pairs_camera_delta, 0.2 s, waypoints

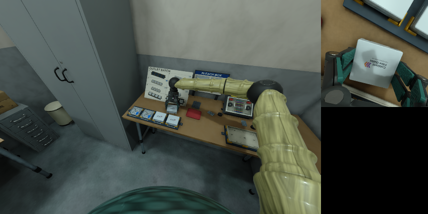R 102 3 929, 0 76 65, -99 -11 12, 85. Base. Camera 1434, 0 -76 -65

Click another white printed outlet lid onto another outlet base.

position x=-40 y=-24 z=-33 rotation rx=+0.1 ry=-0.4 rz=-0.3 grip=-10 | base forward=+0 left=+0 turn_left=+0.0
